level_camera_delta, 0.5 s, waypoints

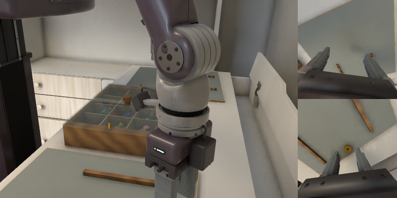R 48 292 332, 0 100 1, 63 -1 77, 44. L 62 248 1120, 0 100 0, 65 0 76, 94. Base. Camera 361, 1 37 93, 100 -2 0

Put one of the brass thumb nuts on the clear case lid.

R501502501500500500500 L500500500 B500500500
